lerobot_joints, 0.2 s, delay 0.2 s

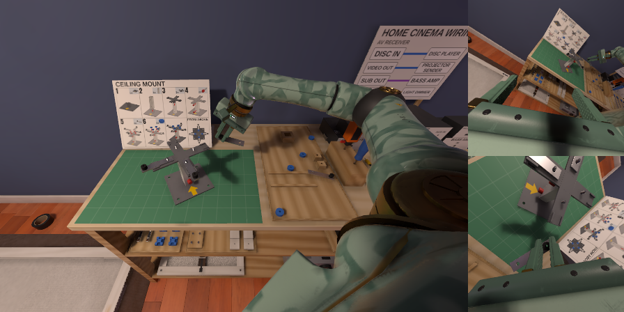R joints 87 68 -77 103 110 -78 115, 543 -328 177, 37 28 -89, 77 44 46, 14. L joints -31 45 82 140 -91 96 -30, 292 367 317, 67 -56 -49, -46 -83 32, 110. Torso joints 312. Base. Head -40 43. Camera 140 -53 531, 57 -47 -68, -64 -77 0
{"right_j1.pos": 86.5, "right_j2.pos": 68.4, "right_j3.pos": -76.6, "right_j4.pos": 102.7, "right_j5.pos": 110.1, "right_j6.pos": -78.1, "right_j7.pos": 115.0, "right_grip.pos": 13, "left_j1.pos": -31.0, "left_j2.pos": 45.4, "left_j3.pos": 82.2, "left_j4.pos": 140.2, "left_j5.pos": -90.7, "left_j6.pos": 95.8, "left_j7.pos": -29.6, "left_grip.pos": 100, "t1.pos": 311.6, "forward.pos": 0.0, "left.pos": 0.0, "turn_left.pos": 0.0, "pan.pos": -39.5, "tilt.pos": 42.5}

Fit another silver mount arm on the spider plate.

{"right_j1.pos": 93.6, "right_j2.pos": 48.5, "right_j3.pos": -79.2, "right_j4.pos": 77.1, "right_j5.pos": 123.9, "right_j6.pos": -84.5, "right_j7.pos": 149.8, "right_grip.pos": 0, "left_j1.pos": -31.0, "left_j2.pos": 45.4, "left_j3.pos": 82.2, "left_j4.pos": 140.1, "left_j5.pos": -90.6, "left_j6.pos": 95.8, "left_j7.pos": -29.7, "left_grip.pos": 100, "t1.pos": 311.6, "forward.pos": 0.0, "left.pos": 0.0, "turn_left.pos": 0.0, "pan.pos": -39.5, "tilt.pos": 42.6}
